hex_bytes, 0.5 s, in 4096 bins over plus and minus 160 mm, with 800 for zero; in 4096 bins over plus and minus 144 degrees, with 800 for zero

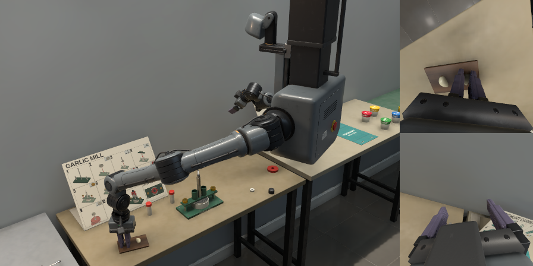R 160 779 1989, -34 58 74, 52 -54 66, 94. L -342 1079 1269, 0 100 0, -100 0 2, 15. Base. Camera 1919, -2 43 90, 100 4 0

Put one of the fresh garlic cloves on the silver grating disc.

8008008008008008000007EC7EA6B980080080EDD7800800800
